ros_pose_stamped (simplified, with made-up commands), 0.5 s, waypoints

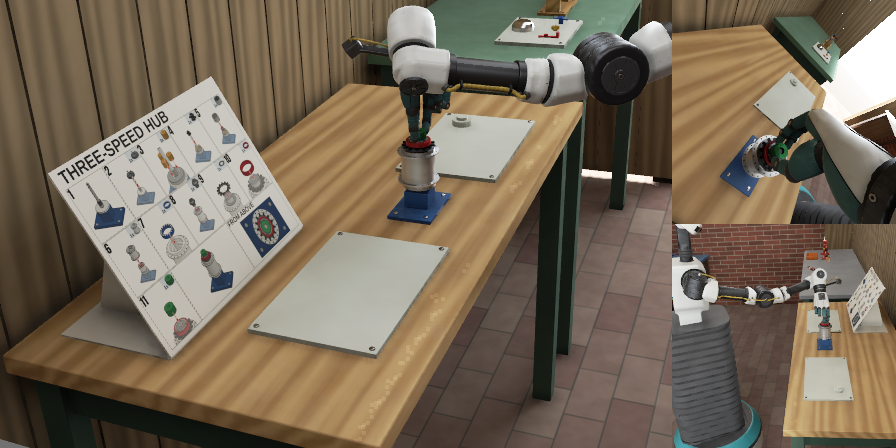R 625 -279 150, 0 0 -100, -29 -96 0, 18, tips 17 30 124, 24 64 125, 6 64 125, -10 43 56, -22 42 50. Base. Camera 751 1228 735, 2 -89 -45, -100 1 -6
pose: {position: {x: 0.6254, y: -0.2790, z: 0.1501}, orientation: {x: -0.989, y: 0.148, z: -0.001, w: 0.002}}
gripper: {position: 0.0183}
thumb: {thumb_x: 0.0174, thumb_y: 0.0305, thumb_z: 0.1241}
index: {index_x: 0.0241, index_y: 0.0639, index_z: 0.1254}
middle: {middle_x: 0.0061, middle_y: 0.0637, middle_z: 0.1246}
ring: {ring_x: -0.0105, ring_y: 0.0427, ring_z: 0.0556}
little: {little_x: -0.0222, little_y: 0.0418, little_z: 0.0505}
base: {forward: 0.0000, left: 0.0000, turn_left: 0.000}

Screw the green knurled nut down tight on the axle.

pose: {position: {x: 0.6239, y: -0.2795, z: 0.1516}, orientation: {x: -0.996, y: -0.085, z: 0.001, w: 0.002}}
gripper: {position: 0.0261}
thumb: {thumb_x: 0.0168, thumb_y: 0.0266, thumb_z: 0.1246}
index: {index_x: 0.0245, index_y: 0.0672, index_z: 0.1258}
middle: {middle_x: 0.0063, middle_y: 0.0679, middle_z: 0.1249}
ring: {ring_x: -0.0107, ring_y: 0.0429, ring_z: 0.0554}
little: {little_x: -0.0219, little_y: 0.0418, little_z: 0.0504}
base: {forward: -0.0001, left: 0.0000, turn_left: 0.000}
